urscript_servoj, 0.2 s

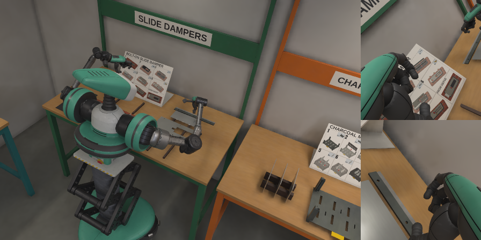R joints 58 44 -38 82 69 -57 -10, 658 -228 92, 14 14 -98, 85 48 19, 28, tips 16 17 107, 16 77 107, 6 44 75, -10 40 66, -21 39 60. L joints 51 50 -2 118 80 -85 -1, 499 220 315, 26 -23 -94, -72 60 -34, 28, tips 16 -17 107, 16 -77 108, 6 -43 74, -10 -40 66, -22 -39 59. Torso joints 214. Base. Camera -870 -826 1397, 69 31 -66, 47 -88 8
servoj([1.0078, 0.7643, -0.6606, 1.4330, 1.1981, -0.9915, -0.1753]) # right
rq_move(180) # right
set_thumb([0.016, 0.017, 0.107]) # right
set_index([0.016, 0.077, 0.107]) # right
set_middle([0.006, 0.044, 0.075]) # right
set_ring([-0.010, 0.040, 0.066]) # right
set_little([-0.021, 0.039, 0.060]) # right
servoj([0.8857, 0.8727, -0.0408, 2.0575, 1.3881, -1.4855, -0.0093]) # left
rq_move(180) # left
set_thumb([0.016, -0.017, 0.107]) # left
set_index([0.016, -0.077, 0.108]) # left
set_middle([0.006, -0.043, 0.074]) # left
set_ring([-0.010, -0.040, 0.066]) # left
set_little([-0.022, -0.039, 0.059]) # left
set_torso([0.214])
set_base([0.000, 0.000, 0.0000])

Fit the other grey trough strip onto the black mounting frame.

servoj([1.0255, 0.7608, -0.6839, 1.3834, 1.0830, -1.0101, -0.0344]) # right
set_thumb([0.016, 0.017, 0.106]) # right
set_index([0.015, 0.077, 0.107]) # right
set_little([-0.021, 0.039, 0.059]) # right
rq_move(178) # left
set_thumb([0.016, -0.016, 0.106]) # left
set_middle([0.007, -0.044, 0.073]) # left
set_ring([-0.010, -0.040, 0.065]) # left
set_little([-0.021, -0.039, 0.059]) # left
set_base([0.000, 0.000, 0.0001])
